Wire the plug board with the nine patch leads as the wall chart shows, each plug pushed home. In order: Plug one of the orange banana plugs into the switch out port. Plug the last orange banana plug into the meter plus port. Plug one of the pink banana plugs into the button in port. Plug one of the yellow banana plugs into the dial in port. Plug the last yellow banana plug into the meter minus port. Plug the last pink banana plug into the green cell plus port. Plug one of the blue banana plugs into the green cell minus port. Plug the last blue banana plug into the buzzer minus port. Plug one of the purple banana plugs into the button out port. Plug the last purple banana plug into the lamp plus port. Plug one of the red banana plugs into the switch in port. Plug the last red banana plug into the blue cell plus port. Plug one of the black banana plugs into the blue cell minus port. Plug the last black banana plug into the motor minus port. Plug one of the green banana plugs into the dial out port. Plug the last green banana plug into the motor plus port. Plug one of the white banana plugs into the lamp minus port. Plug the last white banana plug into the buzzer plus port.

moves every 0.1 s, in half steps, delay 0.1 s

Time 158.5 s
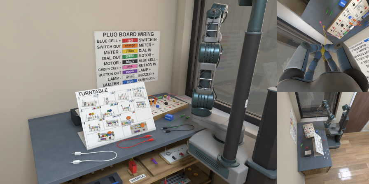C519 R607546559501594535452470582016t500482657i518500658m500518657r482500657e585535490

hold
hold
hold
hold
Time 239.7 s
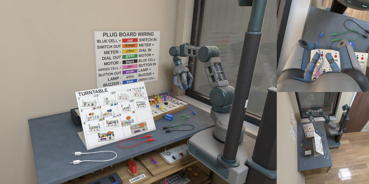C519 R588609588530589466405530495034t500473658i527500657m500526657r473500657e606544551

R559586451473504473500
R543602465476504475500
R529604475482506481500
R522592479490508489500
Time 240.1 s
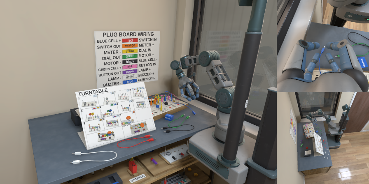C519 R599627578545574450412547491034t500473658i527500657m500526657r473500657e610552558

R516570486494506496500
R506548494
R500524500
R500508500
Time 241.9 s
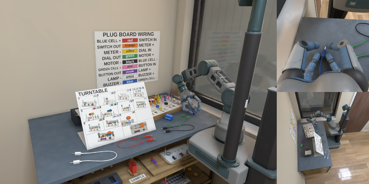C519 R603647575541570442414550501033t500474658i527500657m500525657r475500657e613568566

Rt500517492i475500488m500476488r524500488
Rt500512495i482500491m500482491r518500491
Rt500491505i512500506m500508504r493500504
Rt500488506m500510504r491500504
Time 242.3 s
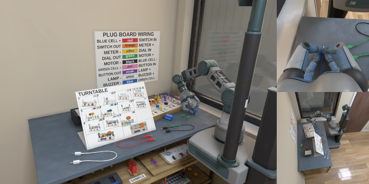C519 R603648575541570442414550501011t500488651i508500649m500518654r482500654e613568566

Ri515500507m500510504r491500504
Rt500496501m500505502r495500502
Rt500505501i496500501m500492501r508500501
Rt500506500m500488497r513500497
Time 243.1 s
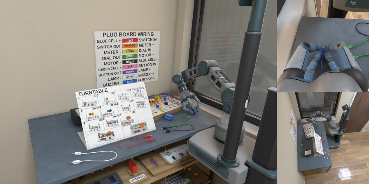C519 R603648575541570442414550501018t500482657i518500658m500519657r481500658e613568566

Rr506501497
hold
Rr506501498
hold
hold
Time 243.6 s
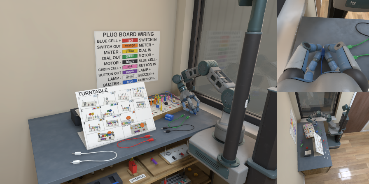C519 R603648575541570442414550501018t500482657i518500658m500519657r481500658e613568566

Rm500491499r510500498
Rm500483491r518500491
hold
hold
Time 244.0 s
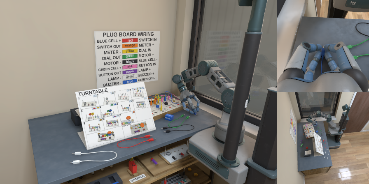C519 R603648575541570442414550501018t500482657i518500658m500518658r482500659e613568566

Rr516500491
hold
hold
hold
hold
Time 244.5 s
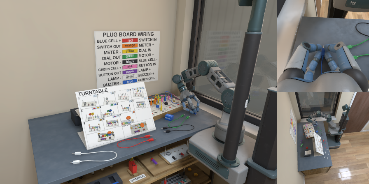C519 R603648575541570442414550501017t500482657i518500658m500518657r482500658e613568566

R499478498501500502500
R499450498503502503500
R494420500517504513500
R489398500532506525500
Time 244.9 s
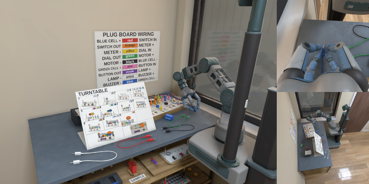C519 R602641575539573443413549503017t500482657i518500658m500518657r482500658e613564564

R489380498544508535500
R487378498551510541500
R483384500556506544500
R480392499557504545500e594458360
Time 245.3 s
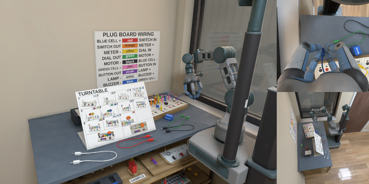C519 R598617576514595471404520520017t500482657i518500658m500518657r482500658e626544544

R459406498557498547500e578466355
R429426504560490549500
R418482508555484540500
R429546511544482529500
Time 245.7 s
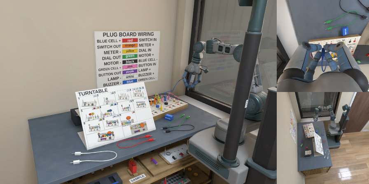C519 R587600577481598511403479516017t500482657i518500658m500518657r482500658e642537516

R454596508537482514500
R478618504532482501500
R492622501526484497500
R493618505519488495500e469522509
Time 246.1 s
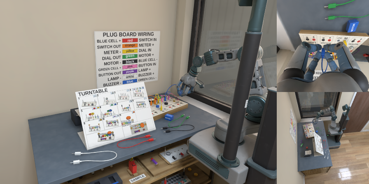C519 R578619579471590531405470496017t500482657i518500658m500518657r482500658e643537507

R483588517513492495500
R468546530
R463518539
R468506535
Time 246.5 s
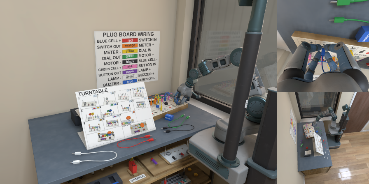C519 R573634584471588537404473489017t500482657i518500658m500518657r482500658e636541512

R480502520
hold
R499500503
hold
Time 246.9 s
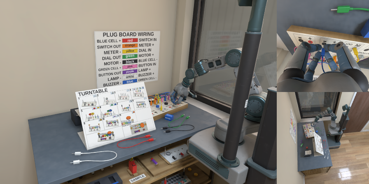C519 R570634587471588537404473490017t500482657i518500658m500518657r482500658e632543517

hold
R499500498502500499500
R499502496503502497500
R497504497
R497508499
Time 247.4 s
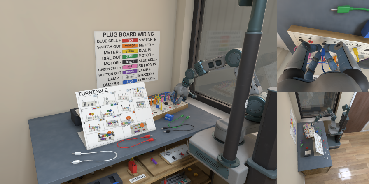C519 R570634587472588538404474490017t500482657i518500658m500518657r482500658e632543516

R500508500
R500508500
R500508500
R500508500
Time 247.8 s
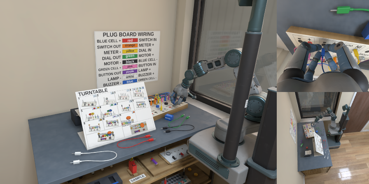C519 R569636587473588538404475490017t500482657i518500658m500518657r482500658e631544517

hold
R500502500
hold
hold
R500506500
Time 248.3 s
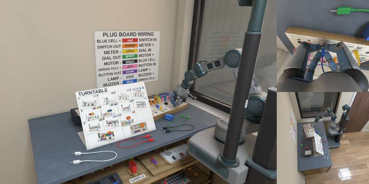C519 R569637587473588538404474490017t500482657i518500658m500518657r482500658e631544517

R500510500
R500512500
R502512499
hold
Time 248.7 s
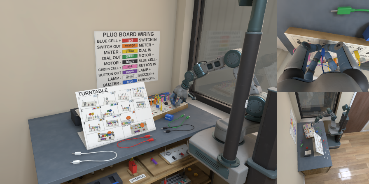C519 R569638587472588539404474490017t500482657i518500658m500518657r482500657e631544517

hold
hold
Rm500492496r508500496
Rm500499500r499500500
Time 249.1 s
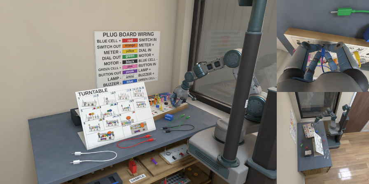C519 R569639587472588539404474490017t500482657i518500658m500518657r482500657e630544517

R500502500497502499500t500498500i502500500m500502500r498500500
R498500501495504498500t500495500i505500500m500504500r496500500
R495496504487508494500t500494500i507500500m500506499r495500499
R494492506478514493500m500506500r495500499
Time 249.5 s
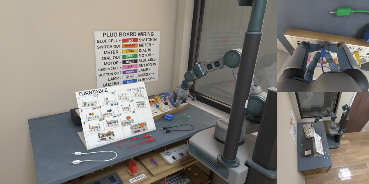C519 R569639587474589537404475492021t500480657i519500658m500520657r479500658e630544518

R493490509471520489500i503500500m500503500r497500500
R493492509465524485500r499500500
R489492510464528483500
R489496510466528482500
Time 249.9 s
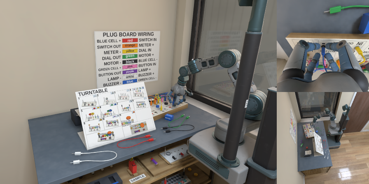C519 R569637588485596522402482509030t500476657i525500658m500525657r475500657e625547526

R492500507470524483500
R496502506478518487500
R497502503488510491500e482520526
hold
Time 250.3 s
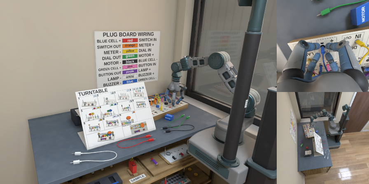C519 R567637589498600502404498529030t500476657i525500658m500525657r475500657e616551538

hold
R500498500
Rt500505500i495500500m500496501r505500500
hold
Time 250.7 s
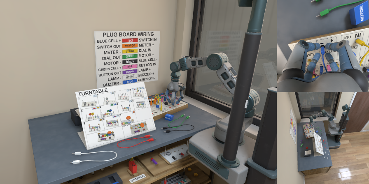C519 R567637589500600501405500530030t500476657i525500658m500525657r475500657e615553539

Rt500505500i494500500m500496500
R500500500498500501500t500505500i494500500m500494500r505500500
Rt500505500i494500500m500494500r505500500
Rt500505500i494500500r505500500
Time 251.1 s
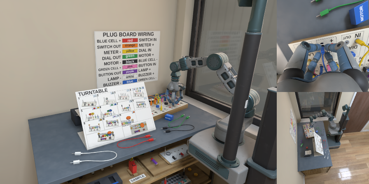C519 R567637589500600500405500530020t500482658i519500658m500520658r480500657e615553539

Rt500505500i494500500m500494500r505500500
Rt500501500i499500500m500498500r501500500
Rt500513493i480500489m500480489r519500490
Rt500525484i464500474m500463474r536500475
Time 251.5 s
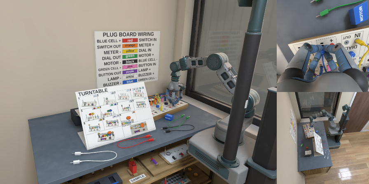C519 R567637589500600500405500530012t500486658i514500659m500516659r483500658e616553539

Rt500532477i455500460m500455461r545500462
R500500500i457500461
hold
hold
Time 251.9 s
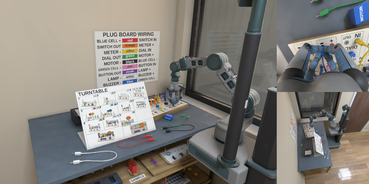C519 R567637589500600500405500530005t500489656i511500657m500513657r487500657e615553539

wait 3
R500500500
hold
hold
R500504500
R500508500
R502510499
R500514500
R500516500
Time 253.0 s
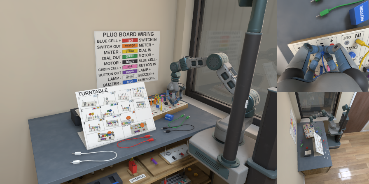C519 R567637589499600500405499530005t500489656i511500657m500513657r487500657e616553539

R500518500
R502522499
R502522499
R500522500
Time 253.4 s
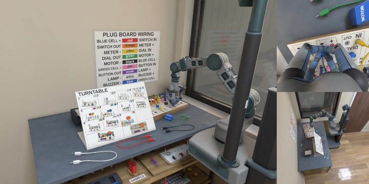C519 R567639589499600500405499530005t500489656i511500657m500513657r487500657e615553539

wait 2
R500512500t500526481i461500467m500461467r539500468
R500510500t500511492i480500485m500479485r522500485
R500506500t500494500i504500498m500502498r498500498
R500504500t500487502i514500501m500512501r489500501
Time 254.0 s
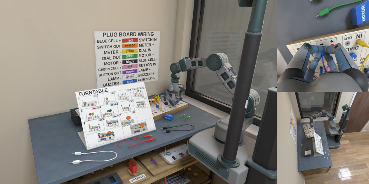C519 R567639589499600500405499530006t500488656i511500656m500513656r486500656e615553539

R500502500t500486502i515500501m500513501r488500501
R502498499i513500502m500513502r488500502
Rt500497500i505500501m500505501r495500501
R500498500t500501500i500500501m500500501r500500501
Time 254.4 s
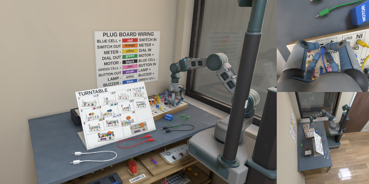C519 R567639589500600500405500530033t500474657i526500657m500526657r474500657e615553539

R500498500m500498500r502500500
R500494500i499500500
R500486500
R500476500
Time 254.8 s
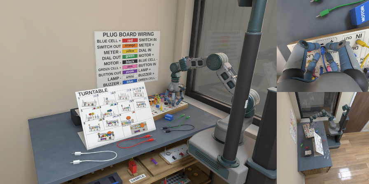C519 R567638589500600500405500530030t500475657i525500658m500525658r475500658e615553539

R498458501
R500436500
R500408500
R500386500
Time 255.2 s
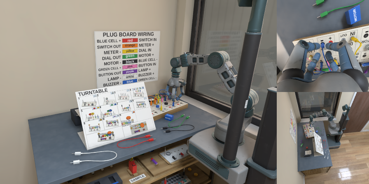C519 R567627589500600500405500530030t500475657i525500658m500525658r475500658e616550538

R500378500
R500386500e499488503
R500414500
R500446500
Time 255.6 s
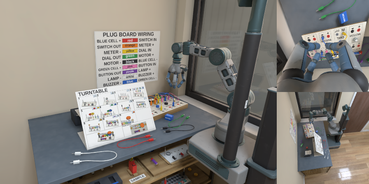C519 R567603589499600500405499530030t500475657i525500658m500525658r475500658e618545537

R497474499
hold
hold
hold
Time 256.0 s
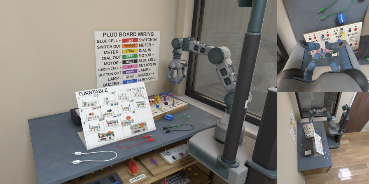C519 R567598589500600500405500530030t500475657i525500658m500525658r475500658e616544537

R485498512510514509500t500494500i506500500m500506500r494500500
R466494525518530521500
R445490537527548535500
R428490547531560546500i502500500
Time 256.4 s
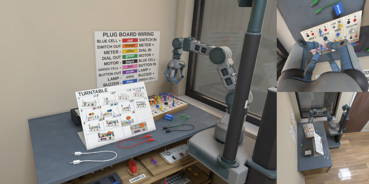C519 R564597592494600507408491539038t500471657i529500658m500528658r472500658e617543536

R411494547526570554500
R400500540515576558500
R394510532498580558500
R392516524482580557500
